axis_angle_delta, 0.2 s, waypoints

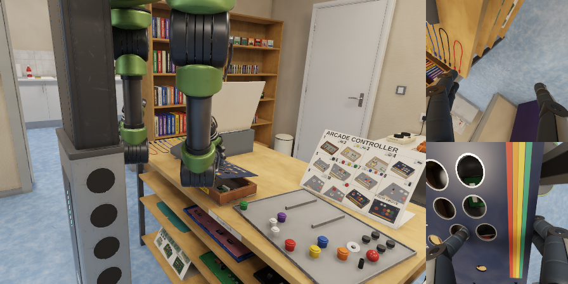R 398 165 903, -5 0 -100, -100 0 5, 77, tips 0 -49 145, 12 46 146, -12 45 146. L 166 595 941, 16 53 -83, -85 -36 -39, 126, tips 0 75 145, 12 -74 147, -12 -74 147. Base. Camera -241 -736 1366, 55 78 -29, 82 -57 4

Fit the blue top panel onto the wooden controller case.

right position: 0.0 0.0 -0.8; rotation: 0.88 -0.48 0.00 2.2; gripper: 6.2; thumb: 0.0 2.9 -0.4; index: 0.0 -2.0 0.0; middle: 0.0 -2.0 -0.1
left position: 0.0 0.0 0.0
base: 0.0 0.0 0.0
